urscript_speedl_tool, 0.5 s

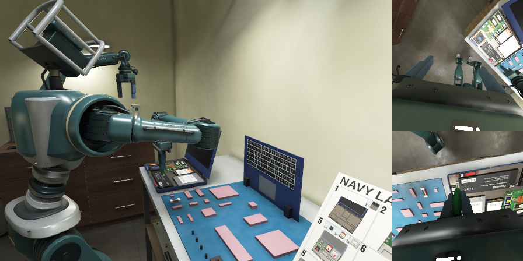R -152 370 961, 0 100 1, -44 -1 90, 17. L -380 84 1272, 0 100 0, 78 0 -62, 110. Base. Camera 490, 0 21 98, 100 1 0

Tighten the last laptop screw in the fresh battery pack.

speedl(in_tool([0.001, 0.002, 0.001, 0.00, 0.01, -2.25]), a=5) # right
rq_move(254) # right
speedl(in_tool([0.000, 0.000, 0.000, 0.00, 0.00, 0.00]), a=5) # left
rq_move(0) # left
set_base([0.000, 0.000, 0.000])
